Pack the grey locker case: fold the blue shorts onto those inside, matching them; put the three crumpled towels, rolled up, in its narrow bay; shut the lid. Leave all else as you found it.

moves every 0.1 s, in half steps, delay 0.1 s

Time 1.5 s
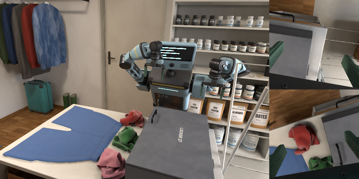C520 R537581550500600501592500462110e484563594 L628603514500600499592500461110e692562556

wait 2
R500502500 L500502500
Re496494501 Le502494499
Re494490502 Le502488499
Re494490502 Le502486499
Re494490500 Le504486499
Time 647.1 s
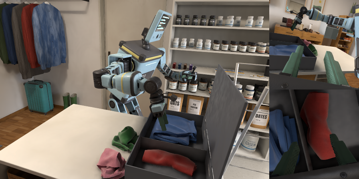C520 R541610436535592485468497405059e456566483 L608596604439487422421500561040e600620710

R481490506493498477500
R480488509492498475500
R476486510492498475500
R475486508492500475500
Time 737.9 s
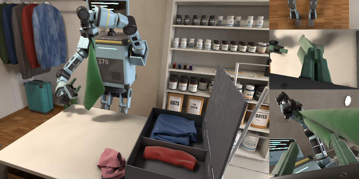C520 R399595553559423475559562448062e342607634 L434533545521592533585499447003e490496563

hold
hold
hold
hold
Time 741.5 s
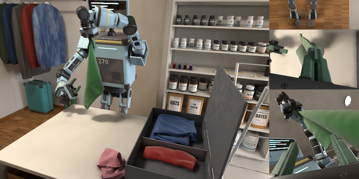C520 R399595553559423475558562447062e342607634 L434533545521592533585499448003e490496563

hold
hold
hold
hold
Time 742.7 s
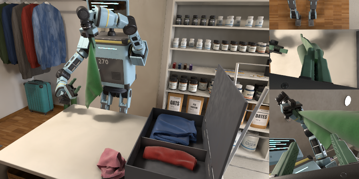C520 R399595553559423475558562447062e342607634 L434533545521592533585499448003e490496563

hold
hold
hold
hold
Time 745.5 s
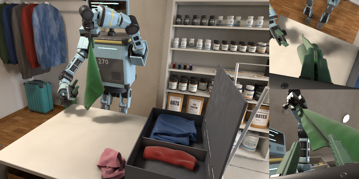C520 R401595547554420475532547418053e349611631 L432533542506592539599499487003e493495562

R504498488484524503500 L495498491501472502500
R504498488484524503500 L495498491500470500500
R504500488484524503500 L495500491500470500500
R504498486484524503497 L495500491500470500500
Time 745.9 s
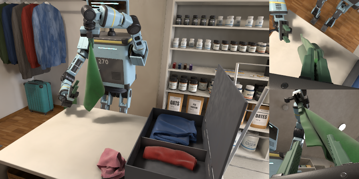C520 R402595545551418474514537408049e354613629 L431533540497592539600500508003e496495562

R504498488484522503500 L497500490500472500500
R504498488484522503500 L496498489501472502500
R503498489484524503500 L494498489501472502500e513490506
R503500489484522503497 L495498491500474500500
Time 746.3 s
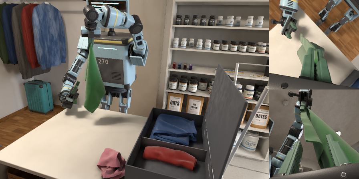C520 R403594542548416476496526403046e358614626 L430533538488592537595500530003e499494562

R503500491486522502500 L496500493500474500500
R503498489486520502500 L497500490500474500500
R505500490486520502500 L497498490500476500500
R503498491486520502497 L497498490500478500500e515504493
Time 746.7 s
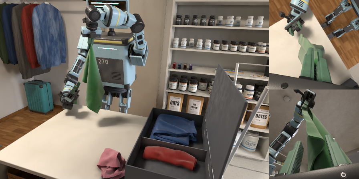C520 R404594540546414477480515403043e363615624 L429533536481592534588500548003e501492563

R503498491488518502500 L498500492500478500500
R503498491489518504500 L496500493501478502500
R504498492489516504500 L496498493501478502500
R502500493490516501500 L498500492500480500500e512504492
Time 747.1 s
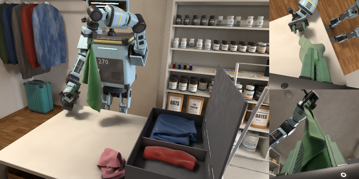C520 R404594537545413479465505406040e366615621 L428533534476592531579500562003e504492562

R503502495494510500500 L498500494500488500500e510508491
hold
hold
R498498501
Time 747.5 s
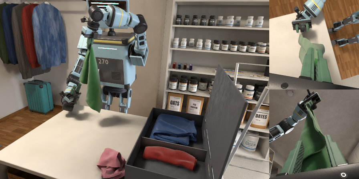C520 R405594536544413480458500409040e369615619 L428533533473592528572501569003e506493561

hold
hold
hold
hold
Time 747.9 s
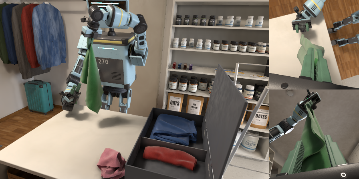C520 R405594537544413480459500409040e368614619 L428533533473592528573501569003e506493562

hold
hold
hold
hold
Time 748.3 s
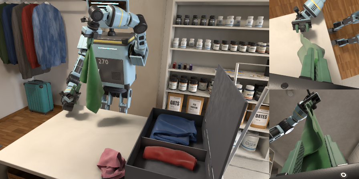C520 R405594537544413480459500409040e368614619 L428533533473592528573501569003e506493562

hold
hold
hold
hold
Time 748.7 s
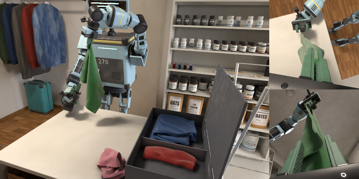C520 R405594537544413480459500409040e368615619 L428533533473592528573501569003e506493562

hold
hold
hold
hold
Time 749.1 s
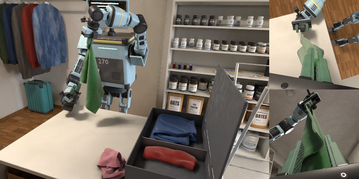C520 R405594537544413480459500409040e368615619 L428533533473592528573501569003e506493562

hold
hold
hold
hold
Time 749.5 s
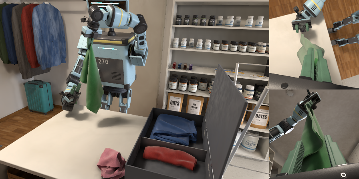C520 R405594537544413480459500409040e368615619 L428533533473592528573501569003e506493562

hold
hold
hold
hold
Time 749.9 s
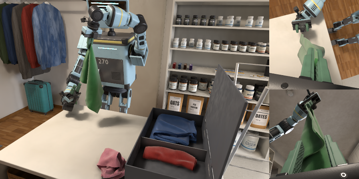C520 R405594537544413480459500409040e368615619 L428533533473592528573501569003e506493562

hold
hold
hold
hold
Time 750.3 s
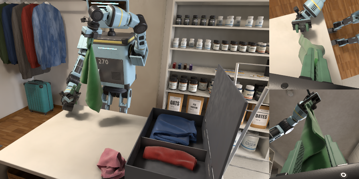C520 R405594537544413480459500409040e368615619 L428533533473592528573501569003e506493562

hold
hold
hold
hold
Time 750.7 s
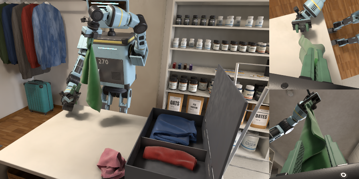C520 R405594537544413480459500409040e368615619 L428533533473592528573501569003e506493562

hold
R507492496496506495497
R515484493492512488500
R520480491490516482500
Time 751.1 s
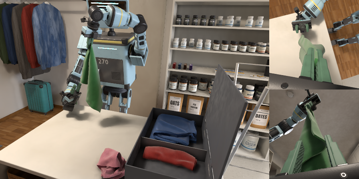C520 R406593536541411480456499410037e369615619 L427533533473592528573501569003e506493562

R520480489492516482497
R518480490492516484500e536496482
R515482493491514486500
R507488496495508491500 L500500500
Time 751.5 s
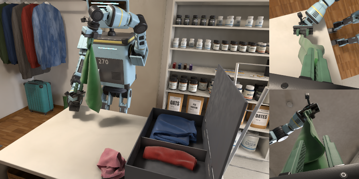C520 R410588534527405482445500416034e378615616 L428533533473592528573501569003e506493562

hold
R500500500
hold
hold
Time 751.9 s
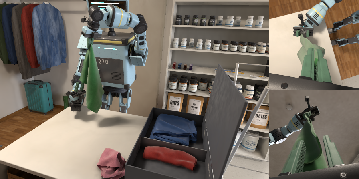C520 R410587534524404483443500418034e381614614 L428533533473592528573501569003e506493562

hold
hold
hold
hold
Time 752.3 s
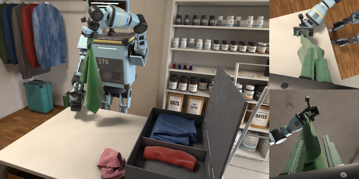C520 R411587534524405483443500418034e381614615 L428533533473592528573501569003e506493562

hold
hold
hold
hold
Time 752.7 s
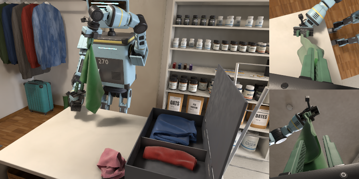C520 R410587534524405483443500418034e381614615 L428533533473592528573501569003e506493562

hold
hold
hold
hold
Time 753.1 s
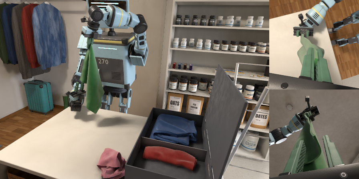C520 R410587534524405483443500418034e381614615 L428533533473592528573501569003e506493562

hold
hold
hold
hold
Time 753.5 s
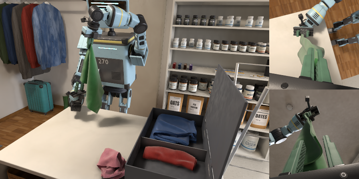C520 R410587534524405483443500418034e381614615 L428533533473592528573501569003e506493562

hold
hold
hold
hold
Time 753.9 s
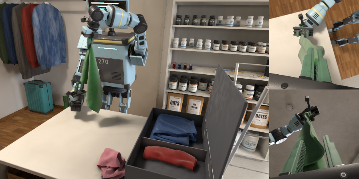C520 R410587534524405483443500418034e381614614 L428533533473592528573501569003e506493562

hold
hold
hold
hold
